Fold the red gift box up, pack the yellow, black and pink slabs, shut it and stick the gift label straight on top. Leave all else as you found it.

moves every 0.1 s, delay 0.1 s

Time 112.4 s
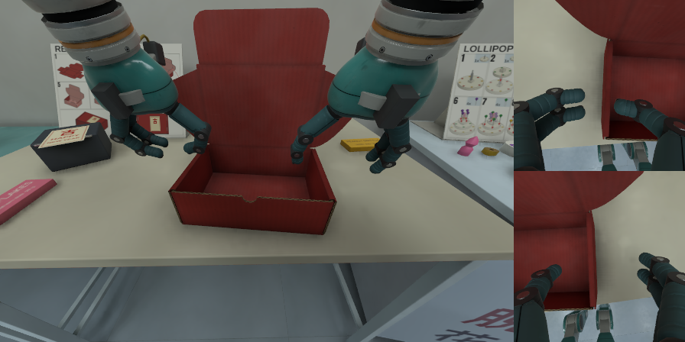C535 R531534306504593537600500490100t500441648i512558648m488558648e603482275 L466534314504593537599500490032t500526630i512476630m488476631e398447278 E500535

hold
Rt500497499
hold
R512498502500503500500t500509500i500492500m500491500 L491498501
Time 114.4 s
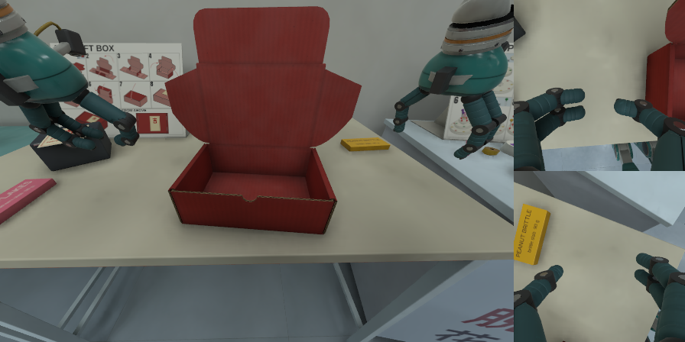C535 R585535327530595512538500408093t500444645i512555647m488554647e617477265 L439531315504593537599500490032t500526630i512476630m488476631e379443260 E500535

R523505517500522500500
R524505517501522501500
R525503517501522501500
R520502513500516500500
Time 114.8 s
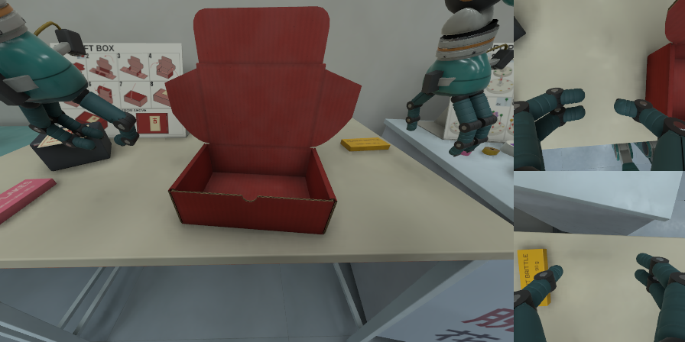C535 R594537334531595501506499400094t500444645i512555647m488555647e613479268 L439531315504593537599500490032t500526630i512476630m488476631e379443260 E500535

R510501507500507500500
hold
hold
hold
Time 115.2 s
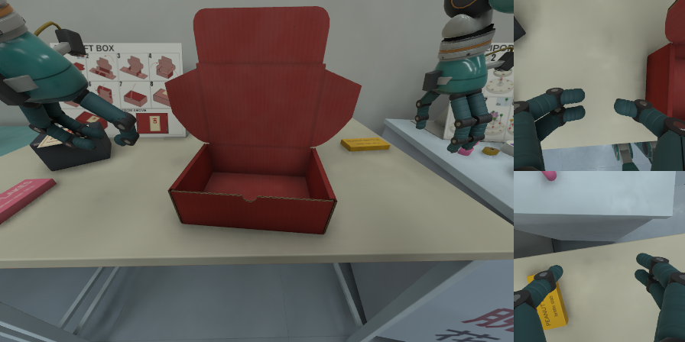C535 R600537338530595497491499400094t500444645i512555647m488555647e610479270 L439531315504593537599500490032t500526630i512476630m488476631e379443260 E500535

hold
hold
R500500499 L500498501
hold
hold
